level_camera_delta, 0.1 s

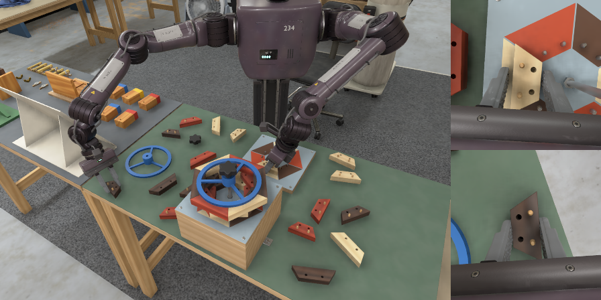R -432 803 764, 28 91 -29, -73 1 -68, 32. L 108 787 816, -35 91 21, 52 0 85, 41. Base. Camera 822, -4 65 76, 100 5 0

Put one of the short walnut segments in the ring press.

R501499500500500500468 L501498500500500500506 B500500500
